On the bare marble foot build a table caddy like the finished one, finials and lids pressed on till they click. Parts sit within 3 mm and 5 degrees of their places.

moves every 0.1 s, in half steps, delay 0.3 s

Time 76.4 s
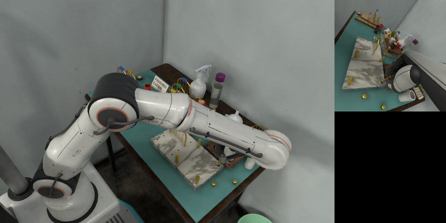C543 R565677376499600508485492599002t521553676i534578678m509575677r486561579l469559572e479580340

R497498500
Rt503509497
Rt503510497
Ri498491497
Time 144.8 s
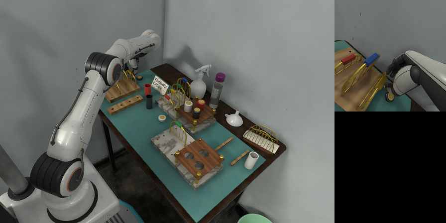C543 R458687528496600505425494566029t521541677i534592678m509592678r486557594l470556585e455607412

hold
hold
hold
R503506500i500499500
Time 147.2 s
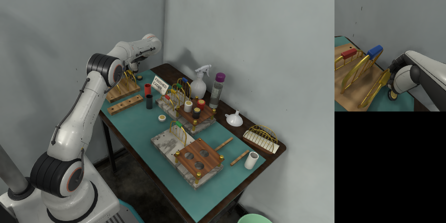C543 R459693529496600505425494566007t522554674i534584677m509580675r486560580l469559573e455609413

Rt502505499m500499500
Ri499494498
Rt502506498m500499500
R500496497
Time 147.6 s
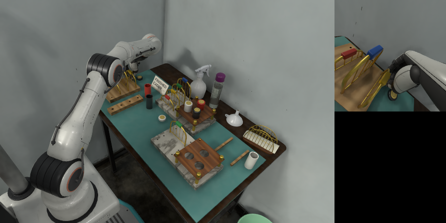C543 R459693529496600505425494566006t522555675i533584678m509580675r486561579l469559572e455609413

R500484497t502507498m500499500
R500466497
R501442498
R506430492501502498500i499494498m500499500
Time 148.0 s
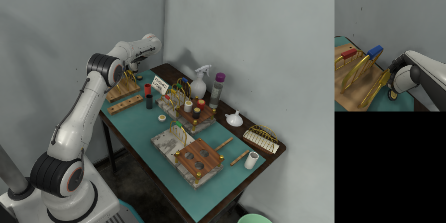C543 R459692529496600504425494566005t522555675i534584677m509579676r486561579l469559572e455608413

R524432476501510498500
R545446456500520500500
R562458440500526503500
R568466429500530503500
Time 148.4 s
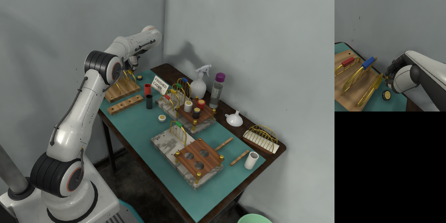C543 R461679527497600505427494568005t522555675i534584677m509579676r486561579l469559572e455602409

R569472425500530500500
R569474422498530499500
R567480421498530499500
R567482421498532499500
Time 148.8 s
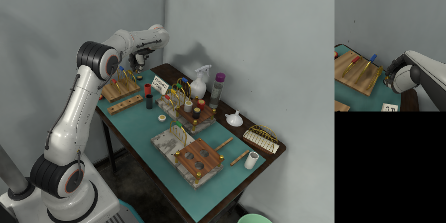C543 R476672513497600507444492582005t522555675i534584677m509579676r486561579l469559572e455587394

R563484420498530499500
R563484417498530499500
R564486415498530499500
R561486416498530499500
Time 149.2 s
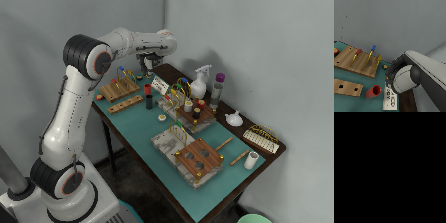C543 R490668496498600508464492593005t522555675i534584677m509579676r486561579l469559572e454577379

R559488414498530499500t503507498i498493498
R558490413498530499500
R557492415498528499500
R555492414498528499500
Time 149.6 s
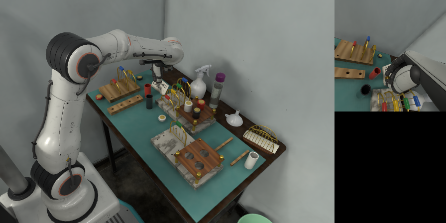C543 R504666477500600509487492599005t522555675i534584677m509579676r486561579l469559572e450571366

R553490409497528500500
R552492408497528500500
R552494408498530499500
R553496407498530499500
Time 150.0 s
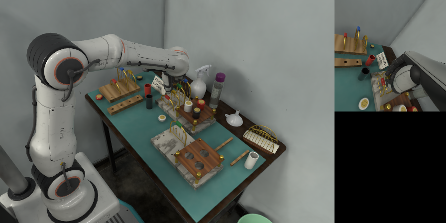C543 R516664459501600509509491599005t522555675i533584678m509579676r486561580l469559572e445567356

R549496409498528499500
R548496406496528499500
R546498406496526499500
R547498405498528499500
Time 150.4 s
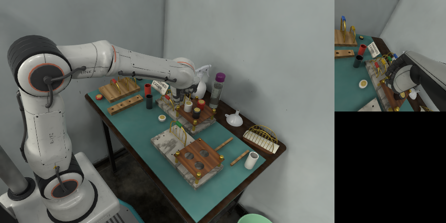C543 R527664439503600509531491595005t522555675i533584678m509579676r486561579l469559572e439565348

R546502406498528499500
R543504406497526500500
R539506411497524500500
R536510419497522500500
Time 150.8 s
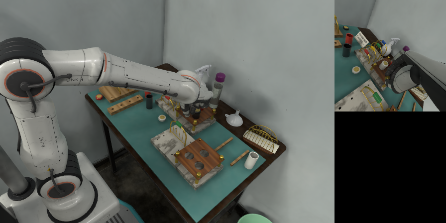C543 R537664418504600508550491586005t522555675i533584678m509579676r486561579l469559572e434564343

R528518435496518499500
R520522452497512498500
R511524476498506499500
R503522492
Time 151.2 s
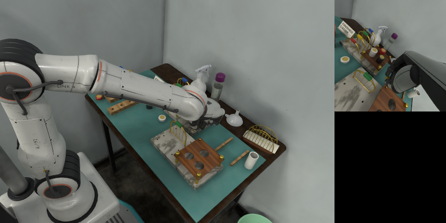C543 R544666401505600507564491577005t522555675i533584678m509579676r486561579l469559572e433564342

R500514500
hold
R500498500498500499500
hold
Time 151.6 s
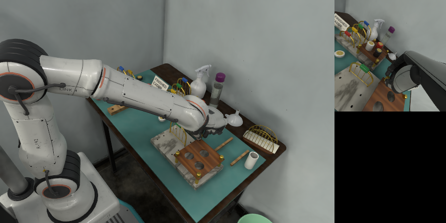C543 R545671398505600507566491575005t522555675i533584678m509579676r486561580l469559572e435564342

hold
hold
hold
R499500502
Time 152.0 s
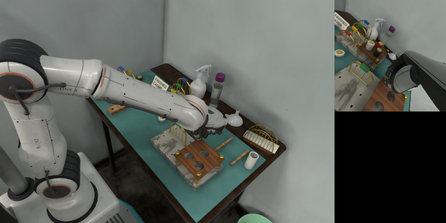C543 R545671398506600506566492575005t522555675i533584678m509579676r486561579l469559572e435564342

hold
hold
hold
hold
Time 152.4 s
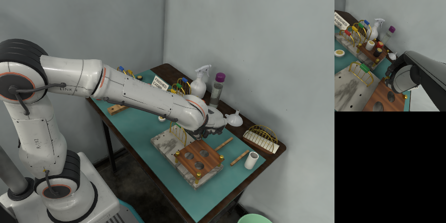C543 R545671398506600506566492575005t522555675i533584678m509579676r486561579l469559572e435564342

hold
hold
R500502500
R500506500
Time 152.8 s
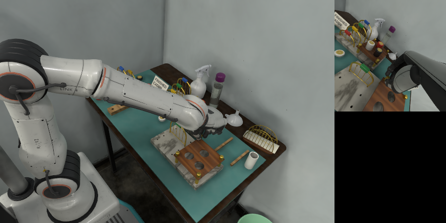C543 R545671398506600506566492575005t522555675i533584678m509579676r486561580l469559572e435564342

R500508500
R501506498
R501504498
R498504499
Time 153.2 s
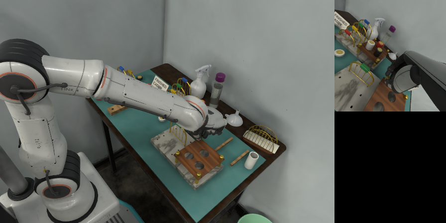C543 R546672398506600506566492575005t522555675i533584678m509579676r486561580l469559572e435564343

R498504499
R498504499
R500506500
R500510500
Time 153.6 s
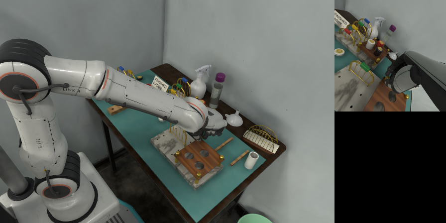C543 R546673398506600506566492575005t522555675i533584678m509579676r486561579l469559572e436564343

R498508499
R498502499
hold
hold
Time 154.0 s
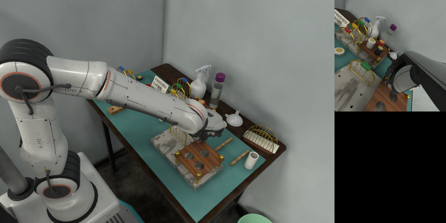C543 R546675398506600506566492575005t522555675i533584678m509579676r486561580l469559572e437565343

Rt502506498i499494498
R500496500t501502499i500498499
Rt500499500i500501500m500501500
R502496501t500499500i500501500m500502500
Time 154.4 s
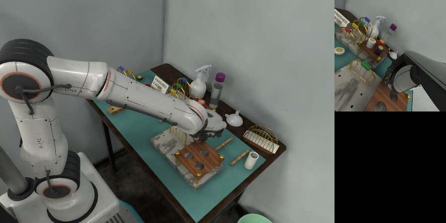C543 R546675398506600506566492575005t522555675i533584678m509579676r486561580l469559572e437565343

R503490502t500498500i500502500m500503500
R505484507t500498500i500502500m500503500
R510480510t500494500i500506500m500507500r500499502l500499502
R513480515t500492501m500508501r500500505
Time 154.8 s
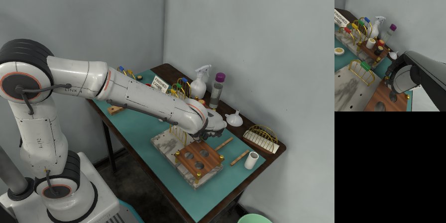C543 R546674398506600506566492575009t522553675i533586678m509580676r486561580l469559572e437565343

R518484519t500492501i500503500m500507501r500499506l501497507
R520492520t499495501m500504501r500495506l501499504
R515500514t499497501m500502501r500496506l501498507
R505504507500500500500r500499507l501499506
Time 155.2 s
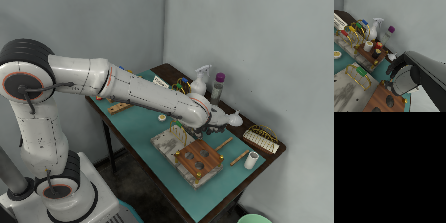C543 R549670402506600506566492575024t522545676i533591678m509589677r486560584l469557576e439565344

R500508500l501499505
R497512498m500501500r500500503
R497518498t500499500r500500501
R495524496
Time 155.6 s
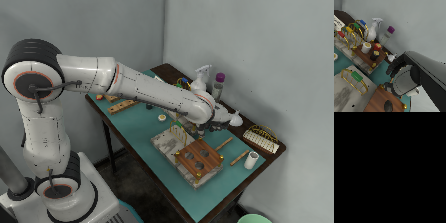C543 R551671404505600506566492575028t521542676i533591678m509591678r486557593l470555584e441565345

R494530498t500496501
R496534499500500500500
R496536499t499492502
Rt499492502
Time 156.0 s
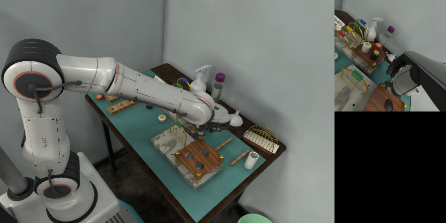C543 R551671403505600505566492575024t522546675i533591678m509592678r486557594l470555584e441565345

R496526502t499491503
R498514503t498490503
R499502504t498490503
R500492503t498490503
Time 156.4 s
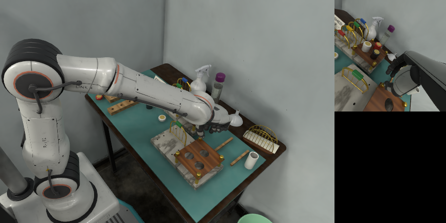C543 R551672403505600505566494575025t522545675i533591678m509592678r486557594l470555584e442565345

R499492502
R500494500
Rt501504499
Rt501506498
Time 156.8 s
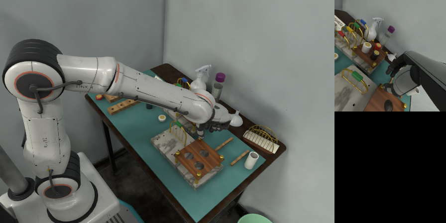C543 R551670404505600505566493575035t520535678i533591678m509592678r486557594l470555584e441565345

R498496499t501506498
R496484502
R491472508
R475466526500502500500
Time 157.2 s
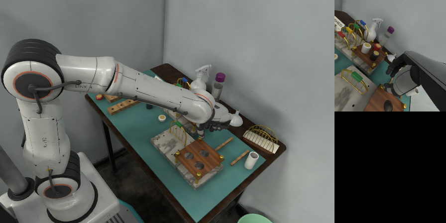C543 R551670404505600505566492575030t521540677i533591678m509592678r486557594l470555584e441565345

R455468544
R438472560500502500500
R429476569500504500500
R424478575499504502500
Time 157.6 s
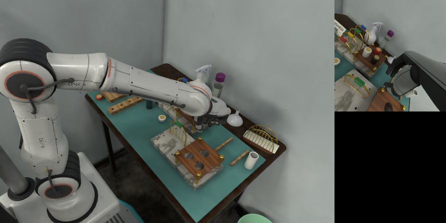C543 R546664409505600505567492574029t521542676i533591678m509592678r486557594l470555584e435564343

R425480573499504502500
R426482574
R422482576502504501500
R422486576500504503500
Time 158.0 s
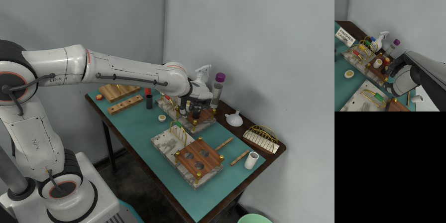C543 R531659424506600504569493572029t521542676i533591678m509592678r486557594l470555584e427564340

R424486575500504503500
R426488574
R425488576502504501500
R424490575
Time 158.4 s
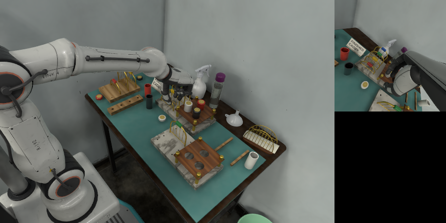C543 R514656441505600503571494570029t521542676i533591678m509592678r486557594l470555584e426564338

R425490573500504503500
R424492575
R426492574500502503500
R426492574500504503500
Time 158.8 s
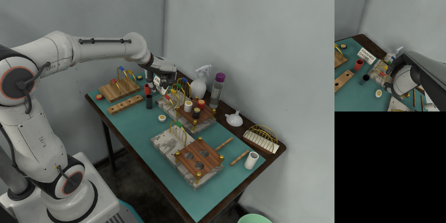C543 R498654458505600503573494568029t521542676i533591678m509592678r486557594l470555584e428564341

R425492573
R424494575502502501500
R425494573502502501500
R424496575500504503500
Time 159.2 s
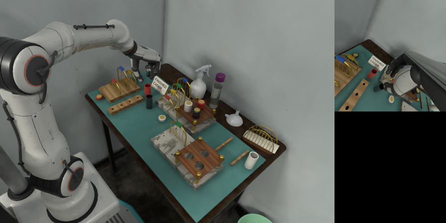C543 R481652474505600502575495566029t521542676i533591678m509592678r486557594l470555584e431565350

R428496573
R430498570500502500500
R436500562502502501500
R448506551502502501500
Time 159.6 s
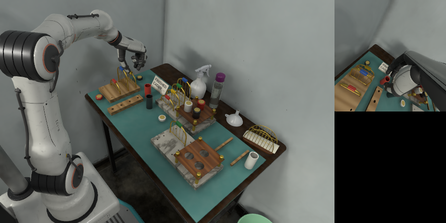C543 R465651491504600502577496564029t521542676i533591678m509592678r486557594l470555584e431567364

R460512538502502501500
R478516518
R495518503
R501512498
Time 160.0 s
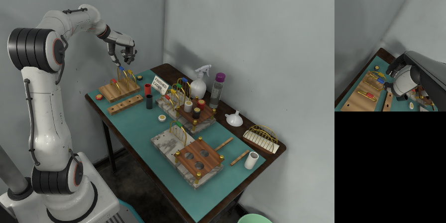C543 R453653503504600502578496562029t521542676i533591678m509592678r486557594l470555584e428571376

hold
hold
hold
hold
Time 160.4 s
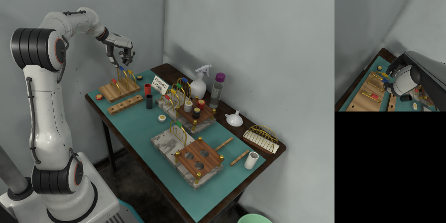C543 R452656504504600502578496562029t521542676i533591678m509592678r486557594l470555584e428572377

R501498496
hold
R501496496
hold
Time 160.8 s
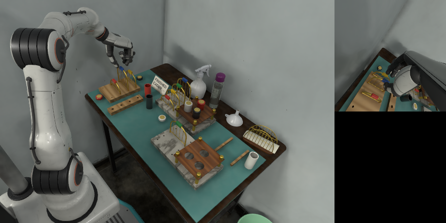C543 R452656504504600502578496562029t521542676i533591678m509592678r486557594l470555584e428572376

hold
hold
hold
hold
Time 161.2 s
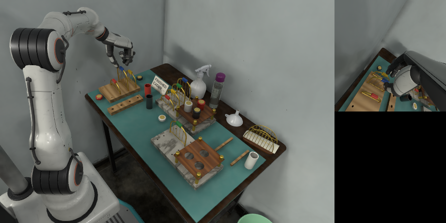C543 R452655503504600502578496562029t521542676i533591678m509592678r486557594l470555584e428571376

hold
R501506496
R503516492499500502500
R502524494
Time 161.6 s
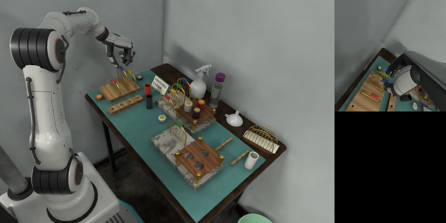C543 R452655503504600502578496562029t521542676i533591678m509592678r486557594l470555584e428571376

R502526497
R501518498
hold
hold
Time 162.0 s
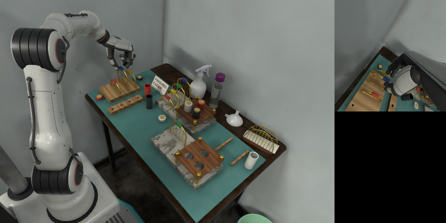C543 R453660503503600501578497562029t521542676i533591678m509592678r486557594l470555584e428572377

Rt500501500i500498500m500498500
R500498497t500504500i500496500m500496500
Rm500496500
Rt500504500i500496500m500496500
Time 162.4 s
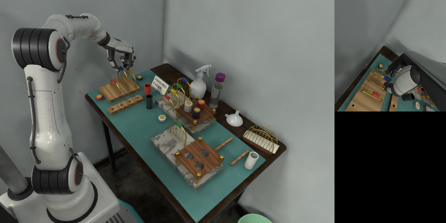C543 R453661503503600502578497562028t521542676i533591678m509592678r486557594l470555584e428572377

Rt500503500i500496500m500496500
Rt500503500i500496500m500496500
Rt500503500i500496500m500496500
Rt500503500i500496500m500496500
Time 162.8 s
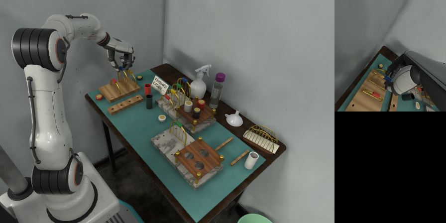C543 R453661503503600502578497562018t521547676i534586678m509586678r486557594l470555584e428572377

Rt500504500i500496500m500496500
Rt500504500i500496500m500496500
Rt500501500i500499500m500500499
Rt500507498i499498499m500498499r500500498l500500499
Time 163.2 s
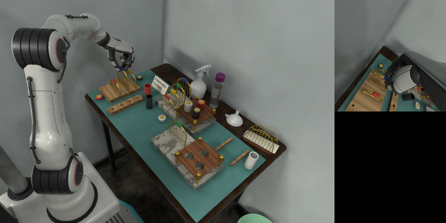C543 R453661503503600502578497562010t522550677i534581678m509581678r486557594l470555584e428572377

Rt501513495i499495497m500495497r500500496l501500496
Rt502517494i498492497m499492497r500500496l501501496
Rr500500496l501501496
Rr500500496l501501496
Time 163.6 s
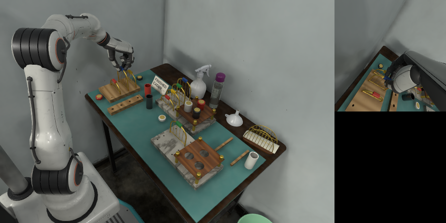C543 R453661503503600502578497562008t522551676i533580678m509581678r486557592l470555583e428572377

Ri499492497r500501496
Rr500501496l500501497
Rr499501496l500501497
hold
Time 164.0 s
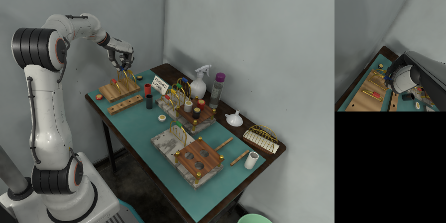C543 R453661503503600502578496562007t522552676i533580678m508580677r486557586l470557577e428572377

Rt501515495r499501497l500501497
hold
Rr500502498l500501498
hold
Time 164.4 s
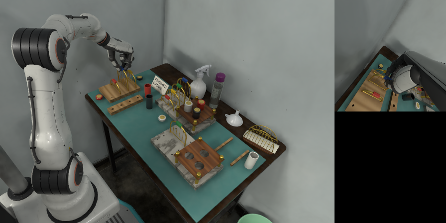C543 R453661503503600502578496562007t521552676i534580677m508580677r486558582l469558574e428572377

hold
R500484497r500502499
R500470497
R500460497
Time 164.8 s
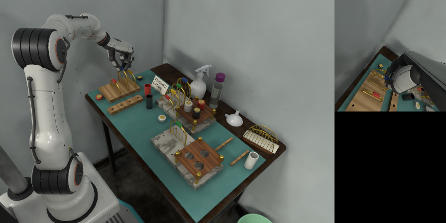C543 R453661503503600502578496562007t521552676i534580677m508580677r486560580l469559572e428572377

R502456497
R511444486
R525436471
R544440451
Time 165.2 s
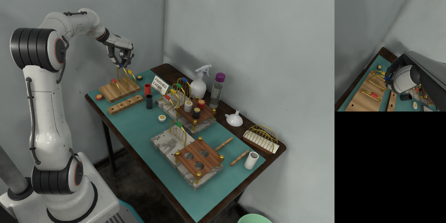C543 R453654503503600502578496562007t521552676i534580677m508580677r486561579l469559572e428571375

R557460433
R568472423
R569478422
R568484423
